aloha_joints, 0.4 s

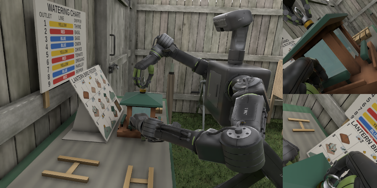R joints 113 30 -84 116 82 -77 64, 416 -3 1052, 2 4 -100, 89 46 3, 16, tips 14 31 124, 21 61 126, 5 63 126, -12 56 122, -28 61 109. L joints 63 65 -81 115 139 -24 -71, 420 97 868, 17 -55 -82, -25 78 -57, 25, tips 16 -19 107, 16 -75 107, 6 -43 74, -10 -40 66, -21 -39 60. Torso joints 330. Base. Camera 415 971 1271, 1 -97 -26, -100 -2 4
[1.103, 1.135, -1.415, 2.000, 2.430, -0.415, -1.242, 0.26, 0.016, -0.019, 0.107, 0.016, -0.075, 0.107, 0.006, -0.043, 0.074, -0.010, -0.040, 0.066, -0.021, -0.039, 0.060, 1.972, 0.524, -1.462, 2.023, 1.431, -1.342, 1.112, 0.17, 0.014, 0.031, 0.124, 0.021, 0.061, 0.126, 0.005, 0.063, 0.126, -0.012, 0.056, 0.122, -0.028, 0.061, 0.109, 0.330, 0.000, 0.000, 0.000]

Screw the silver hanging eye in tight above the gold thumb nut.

[1.097, 1.129, -1.433, 1.989, 2.413, -0.414, -1.243, 0.11, 0.016, -0.019, 0.107, 0.017, -0.063, 0.107, 0.006, -0.044, 0.075, -0.010, -0.040, 0.066, -0.021, -0.039, 0.060, 2.137, 0.249, -1.610, 1.891, 1.496, -1.729, 1.928, 0.02, 0.019, 0.046, 0.120, 0.020, 0.048, 0.121, 0.005, 0.058, 0.124, -0.012, 0.055, 0.122, -0.028, 0.061, 0.109, 0.329, 0.000, 0.000, 0.000]
